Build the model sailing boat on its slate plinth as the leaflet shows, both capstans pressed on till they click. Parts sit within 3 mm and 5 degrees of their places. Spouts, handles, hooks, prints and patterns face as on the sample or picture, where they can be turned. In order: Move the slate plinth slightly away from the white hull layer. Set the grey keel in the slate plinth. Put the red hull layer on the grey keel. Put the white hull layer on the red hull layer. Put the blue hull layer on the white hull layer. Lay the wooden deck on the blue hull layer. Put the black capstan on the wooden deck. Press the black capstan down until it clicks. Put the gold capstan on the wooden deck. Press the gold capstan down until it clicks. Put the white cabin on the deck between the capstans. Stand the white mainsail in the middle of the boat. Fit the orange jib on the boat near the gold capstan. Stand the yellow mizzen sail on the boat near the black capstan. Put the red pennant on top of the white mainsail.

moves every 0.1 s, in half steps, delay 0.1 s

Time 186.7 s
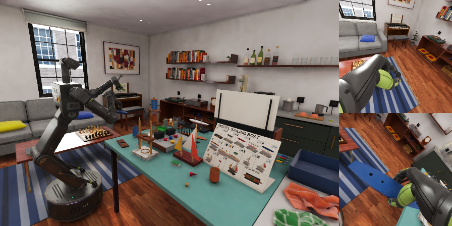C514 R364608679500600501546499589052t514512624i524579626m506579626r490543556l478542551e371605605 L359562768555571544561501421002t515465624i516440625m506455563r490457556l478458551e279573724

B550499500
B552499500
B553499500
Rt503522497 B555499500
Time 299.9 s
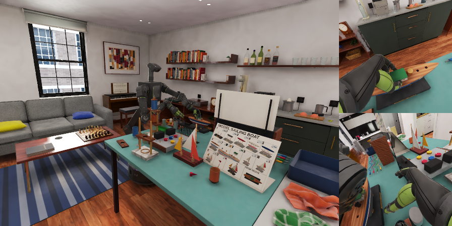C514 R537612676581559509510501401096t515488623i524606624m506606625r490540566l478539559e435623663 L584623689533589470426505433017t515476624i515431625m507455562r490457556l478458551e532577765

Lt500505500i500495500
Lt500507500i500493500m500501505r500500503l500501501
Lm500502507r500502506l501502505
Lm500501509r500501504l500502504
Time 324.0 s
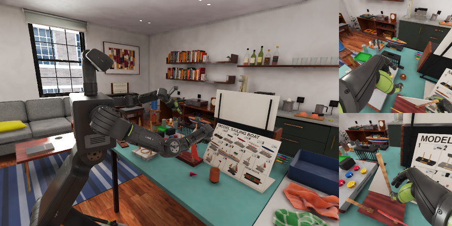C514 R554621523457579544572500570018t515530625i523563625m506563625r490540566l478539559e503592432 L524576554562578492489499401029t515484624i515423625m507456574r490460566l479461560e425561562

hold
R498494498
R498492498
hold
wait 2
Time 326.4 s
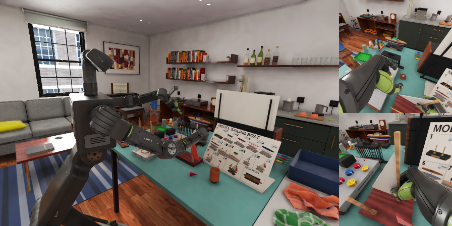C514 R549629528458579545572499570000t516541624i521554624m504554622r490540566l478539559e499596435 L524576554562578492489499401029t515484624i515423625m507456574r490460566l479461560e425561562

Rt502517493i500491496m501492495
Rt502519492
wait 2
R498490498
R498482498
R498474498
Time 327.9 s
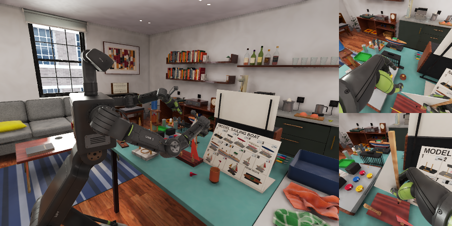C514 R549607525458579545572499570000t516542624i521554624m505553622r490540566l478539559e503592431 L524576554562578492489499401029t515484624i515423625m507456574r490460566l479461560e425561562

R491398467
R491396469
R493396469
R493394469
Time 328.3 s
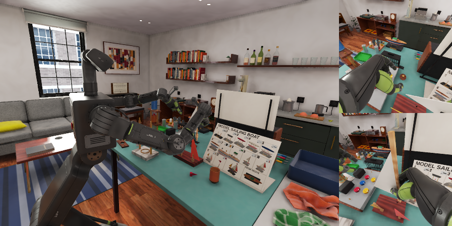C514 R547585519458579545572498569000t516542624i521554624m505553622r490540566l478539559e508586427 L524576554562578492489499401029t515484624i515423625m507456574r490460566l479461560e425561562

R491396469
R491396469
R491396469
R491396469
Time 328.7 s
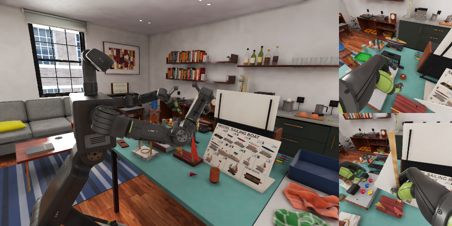C514 R546563512458579545572499570000t516542624i521554624m505553622r490540566l478539559e512575426 L524576554562578492489499401029t515484624i515423625m507456574r490460566l479461560e425561562

R491398469
R491404471
R492418475
R493438481
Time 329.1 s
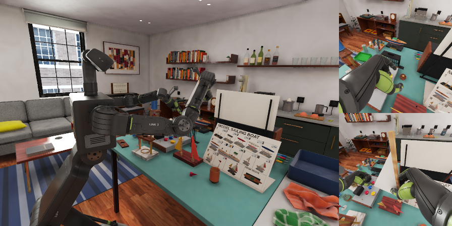C514 R545542506458579545572499570000t516542624i521554624m505553622r490540566l478539559e515562426 L524576554562578493489499401029t515484624i515423625m507456574r490460566l479461560e425561562

R496460488
R497482494
hold
hold
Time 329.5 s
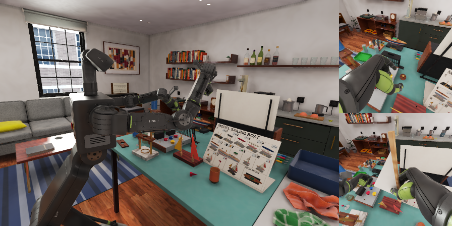C514 R544535503458579545572499570000t516542624i521554624m505553622r490540566l478539559e515555427 L524576554562578492489499401029t515484624i515423625m507456574r490460566l479461560e425561562

hold
hold
hold
R496498501
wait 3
B499501500
B498504499
R496498499 B495509498
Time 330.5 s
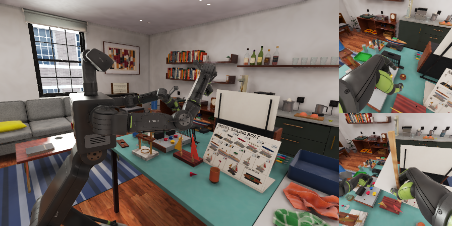C514 R544535504458579545572499570000t516542624i521554624m505553622r490540566l478539559e515556427 L524576554562578493489499401029t515484624i515423625m507456574r490460566l479461560e425561562

R494498501500500500500 B492514498
B489519497
B487523496
B484527495
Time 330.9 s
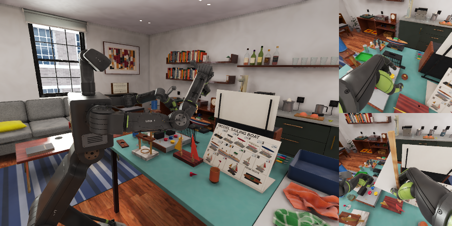C514 R539536505458579545572499569000t516542624i521554624m505553622r490540566l478539559e509556429 L519576556562578492489499401029t515484624i515423625m507456574r490460566l479461560e419561565

B482531495
B480535494
B477539493
B475543492
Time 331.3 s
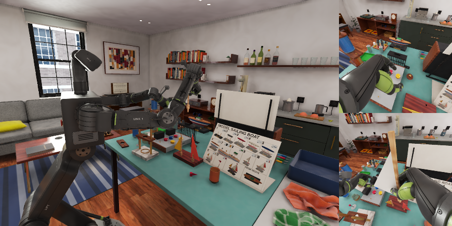C514 R526536510459579546573499568000t516542624i521554624m505553622r490540566l478539559e495556434 L507576561561578491487499401029t515484624i515423625m507456574r490460566l479461560e408561572

B474546492
B472549491
R498498500 B469553490
B468555490
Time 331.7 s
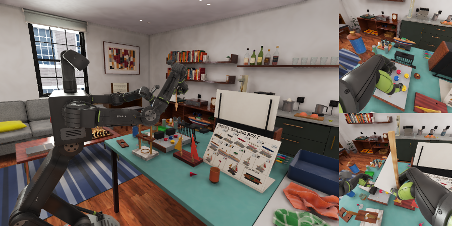C514 R508536517460579547575499566000t516542624i521554624m505553622r490540566l478539559e474556442 L490576569561578490485499401029t515484624i515423625m507456574r490460566l479461560e391561582

B468557490
B466559490
B465561489
B465562489
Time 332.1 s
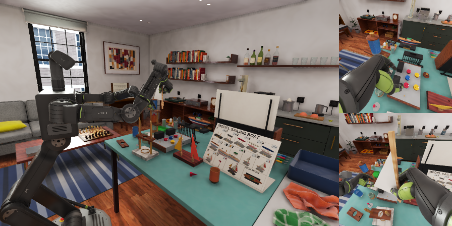C514 R484535527461579548577499564000t516542624i521554624m505553622r490540566l478539559e449556453 L468576579561578488482499402029t515484624i515423625m507456574r490460566l479461560e369561595

B464563489
B463564489
B463565488
B464564488
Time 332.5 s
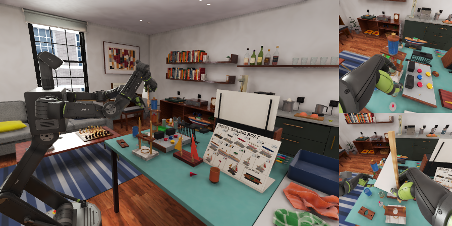C514 R459536539463579549579499561000t516542624i521554624m505553622r490540566l478539559e421556466 L444576591560578486478499402029t515484624i515423625m507456574r490460566l479461560e346561611

B464564489
B464563489
B464562489
B465560489
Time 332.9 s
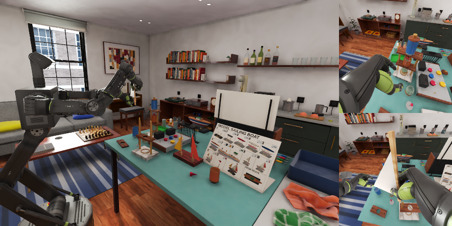C514 R433536552465579551581499558000t516542624i521554624m505553622r490540566l478539559e393556480 L421576605560578483475499403029t515484624i515423625m507456574r490460566l479461560e323561628

B466559490
R498498498 B467557490
B468555490
B470553490
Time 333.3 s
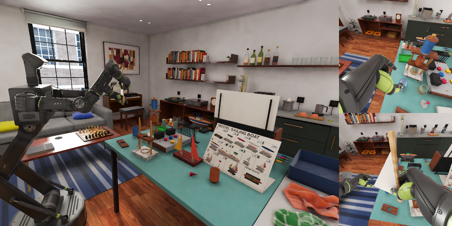C514 R409535565466579552583499556000t516542624i521554624m505553622r490540566l478539559e367556494 L399576618559578482472499404029t515484624i515423625m507456574r490460566l479461560e303561644

B472553488
B473548491
B474543494
B477539495
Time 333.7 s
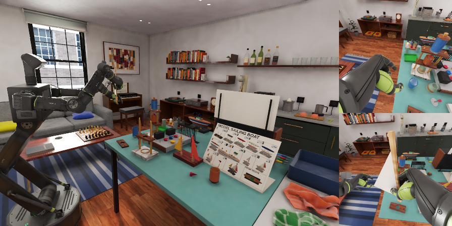C514 R392536575468578553585499553000t516542624i521554624m505553622r490540566l478539559e346556507 L383576629559579480469499405029t515484624i515423625m507456574r490460566l479461560e283561661

B479535497
B481531496
B485526495
B489522495
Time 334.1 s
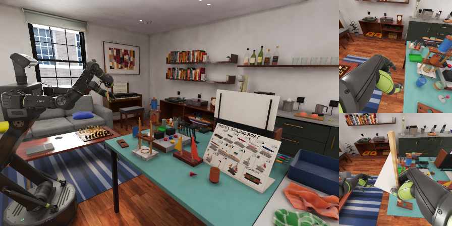C514 R376535581469578554586498552000t516542624i521554624m505553622r490540566l478539559e330555519 L368574635559578480467500406029t515484624i515423625m507456574r490460566l479461560e270562672

B491517496
B493513497
B495508498
B497503498
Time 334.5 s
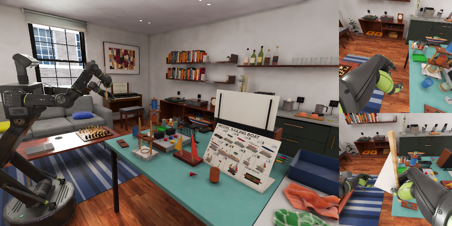C514 R369535589469579553586499551000t516542624i521554624m505553622r490540566l478539559e323555525 L362575643558578478466499406029t515484624i515423625m507456574r490460566l479461560e264562678

B500501499
B504502501
B508504501
B512506501
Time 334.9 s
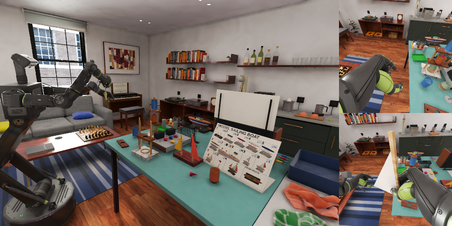C514 R369535589470579554586499551000t516542624i521554624m505553622r490540566l478539559e322555526 L362575643558578478466499406029t515484624i515423625m507456574r490460566l479461560e263562679

B515508501
B519510502
B522512502
B525513502
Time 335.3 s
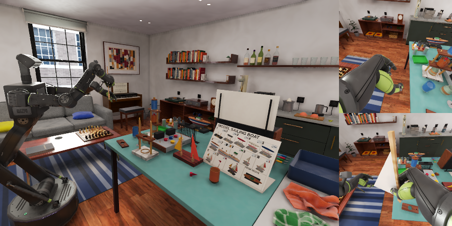C514 R374535595469579554586499551000t516542624i521554624m505553622r490540566l478539559e328555532 L366575649558578479467499406029t515484624i515423625m507456574r490460566l479461560e267562685

B529515502
B532516502
B535518503
B537520503
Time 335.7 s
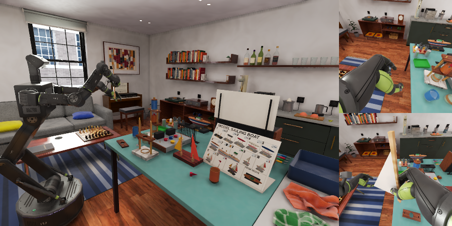C514 R383535606469579553586499552000t516542624i521554624m505553622r490540566l478539559e337555543 L375575660558578479467499406029t515484624i515423625m507456574r490460566l479461560e276562695

B540521503
B542522503
B545523504
B547525504
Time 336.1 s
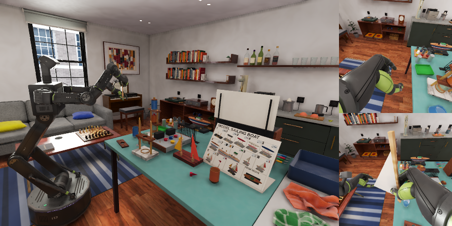C514 R396535622469579553585499552000t516542624i521554624m505553622r490540566l478539559e351555558 L387575676559578480468499405029t515484624i515423625m507456574r490460566l479461560e288562710

B549526504
B550526504
B552527505
B553528505
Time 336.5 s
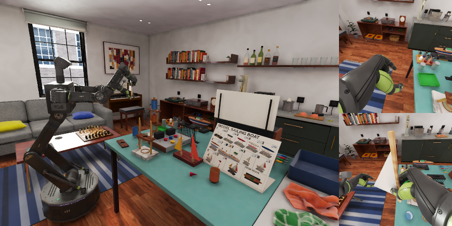C514 R412535642468579553585499553000t516542624i521554624m505553622r490540566l478539559e367555577 L403575696559578480469499405029t515484624i515423625m507456574r490460566l479461560e303562728

B554529504
B555529504
B556529505
B556529505
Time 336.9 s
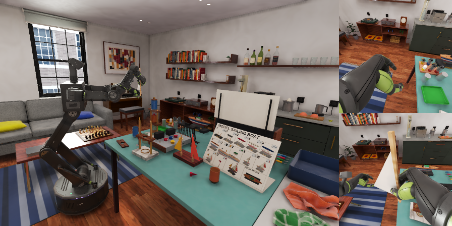C514 R429535664467579552584499555000t516542624i521554624m505553622r490540566l478539559e385555599 L419575718559578481470499404029t515484624i515423625m507456574r490460566l479461560e319562749

B557530505
B556529504
B556529504
B555529504
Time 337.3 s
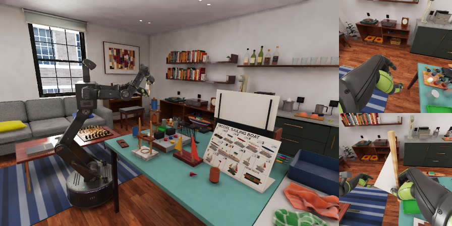C514 R447535688466579552583499556000t516542624i521554624m505553622r490540566l478539559e404555622 L436575742559578482472499404029t515484624i515423625m507456574r490460566l479461560e335562771

B554529505
B554529504
B552528503
B550528502
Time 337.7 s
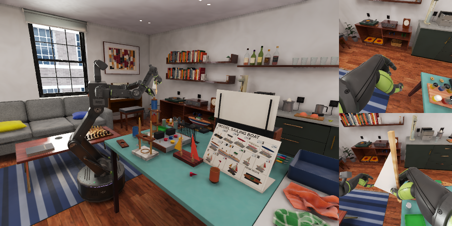C514 R464535712465579551582499557000t516542624i521554624m505553622r490540566l478539559e422555644 L452575765560578483474499404029t515484624i515423625m507456574r490460566l479461560e351562793

B548527502
B546526502
B544525503
B541523503
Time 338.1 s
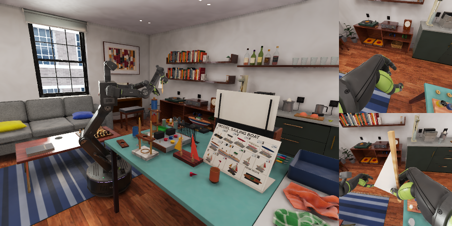C514 R479535733465579551581499558000t516542624i521554624m505553622r490540566l478539559e437556663 L466575786560578483474499403029t515484624i515423625m507456574r490460566l479461560e365562812

B539521503
B538519503
B535517504
B532515504
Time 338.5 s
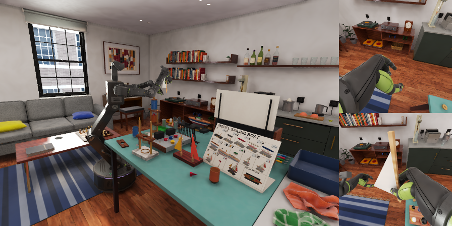C514 R490535750465579550581499559000t516542624i521554624m505553622r490540566l478539559e449557678 L477576803560578484475499403029t515484624i515423625m507456574r490460566l479461560e377562828

B529513504
R492500501 B526512503
B523510503
R492500503 B519509502
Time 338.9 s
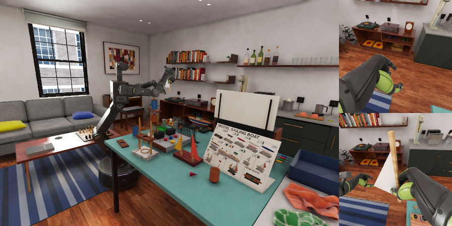C514 R499535762464579550581499559000t516542624i521554624m505553622r490540566l478539559e459557690 L485575814560578484476499403029t515484624i515423625m507456574r490460566l479461560e385562839

B515507502
B511506501
B508504501
hold
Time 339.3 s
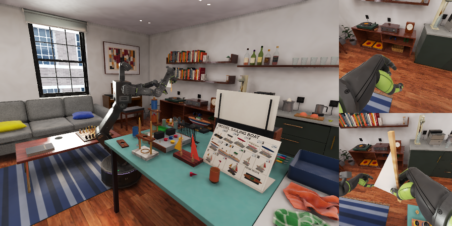C514 R503535769464579550580499560000t516542624i521554624m505553622r490540566l478539559e464557697 L490575821560578485476499403029t515484624i515423625m507456574r490460566l479461560e389562845

hold
hold
hold
hold
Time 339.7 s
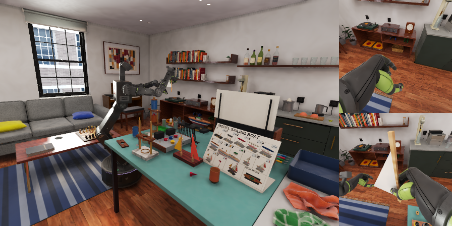C514 R504535769464579550580499560000t516542624i521554624m505553622r490540566l478539559e464557697 L490575822560578485476499403029t515484624i515423625m507456574r490460566l479461560e389562846

hold
R494502503 L494502503 B502499500
B507497500
B514493500
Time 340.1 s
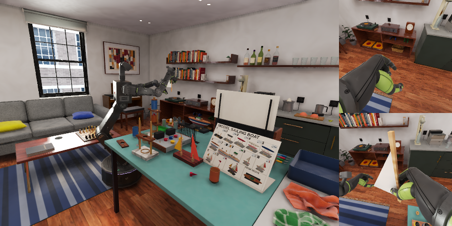C514 R504535770464579550580499560000t516542624i521554624m505553622r490540566l478539559e464557698 L490575822560578485476499403029t515484624i515423625m507456574r490460566l479461560e390562846

B522488499
R504506499 B530485499
B536482498
L501504508 B540480497
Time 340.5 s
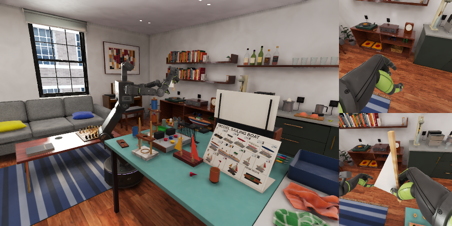C514 R513535768464579550580499560000t516542624i521554624m505553622r490540566l478539559e475557698 L500575821560578485477499403029t515484624i515423625m507456574r490460566l479461560e400562846

B543478499
B547477500
R499504520 B550476500
B550475499
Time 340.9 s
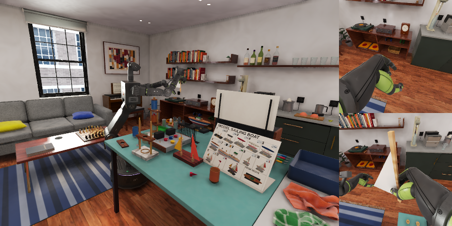C514 R534535767464579550580499559000t516542624i521554624m505553622r490540566l478539559e495555700 L521575820560578484476499403029t515484624i515423625m507456574r490460566l479461560e420562846

B548475499
B546476499
B544477499
B539480499
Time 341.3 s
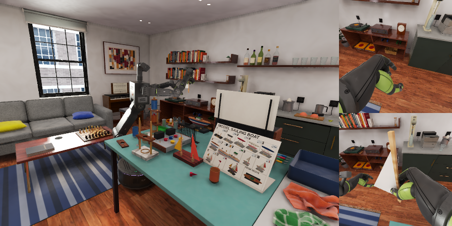C514 R559535766464579551581499559000t516542624i521554624m505553622r490540566l478539559e519555698 L546575819560578484476499403029t515484624i515423625m507456574r490460566l479461560e444562845

B534483499
B527487499
B520491500
B513495501
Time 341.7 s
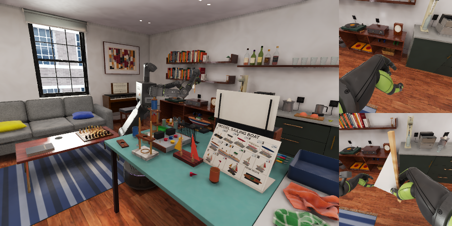C514 R577536767464579550581499559000t516542624i521554624m505553622r490540566l478539559e536555697 L565577820560579484475498403029t515484624i515423625m507456574r490460566l479461560e462562845

hold
hold
hold
hold
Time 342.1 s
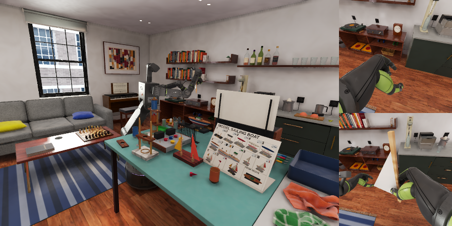C514 R580536766465579550581499559000t516542624i521554624m505553622r490540566l478539559e540557694 L567575819560578484475499403029t515484624i515423625m507456574r490460566l479461560e466561844

hold
hold
R499502504
hold
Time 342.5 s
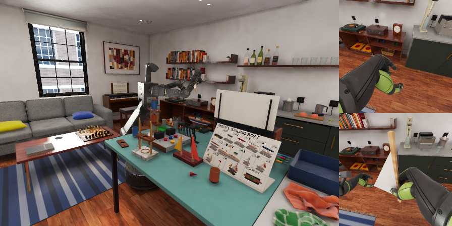C514 R580536766464579550581499559000t516542624i521554624m505553622r490540566l478539559e539556694 L567575819560578484475499403029t515484624i515423625m507456574r490460566l479461560e466561844

hold
hold
R494508489 L498506490500504500500
R498518476500498500500 L505514477500510500500
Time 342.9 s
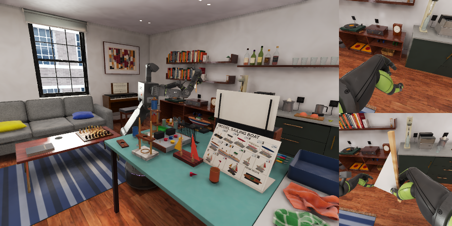C514 R580535765465579551581499559000t516542624i521554624m505553622r490540566l478539559e540556694 L567575818560578484475499403029t515484624i515423625m507456574r490460566l479461560e467561844

R504532451500496500500 L515526455500520498500
R507542430502494502500 L522534436498528498500
R507550416502494502500 L526542419498534498500
R508556410502492502500 L529544413498538498500e543520451
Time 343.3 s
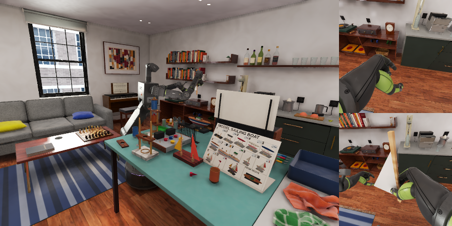C514 R581542755463578550580499561000t516542624i521554624m505553622r490540566l478539559e540563687 L571580809558578476462499407029t515484624i515423625m507456574r490460566l479461560e469565841

R508556408500492502500 L529544414498538498500e543516449
R508556410500492502500 L529544416498538498500e546518442
R508554412502492500500 L529544414498538498500e547520436
R508556410502492502500 L531544414498538498500e548518430
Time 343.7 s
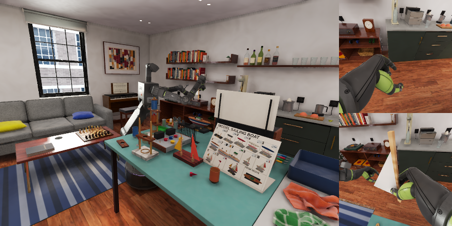C514 R584554735460577549576499565000t516542624i521554624m505553622r490540566l478539559e537572673 L578590789549578460438498422029t515484624i515423625m507456574r490460566l479461560e474569835

R508556408500494502500 L531544414497538496500e549518424
R508556408500494502500 L529544413498538498500e548516418
R508556410502492502500 L529544413498538498500e551508409
R508556412502492500500 L527542415498538498500e549504401
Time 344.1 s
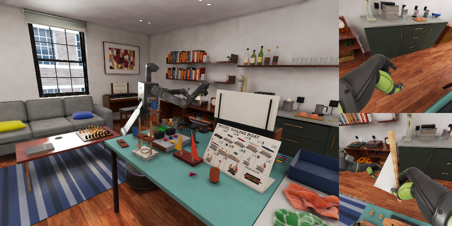C514 R587566714456576548573499568000t516542624i521554624m505553622r490540566l478539559e532578661 L585599769535577446418498443029t515484624i515423625m507456574r490460566l479461560e480573825

R506556410500494500500 L526540419498536498500e548490395
R504556410500494502500 L519536428498532498500e548478393
R505556412502494502500 L512520449499522496500e540478403
R503554417502492500500 L504508471499514496500e528486417
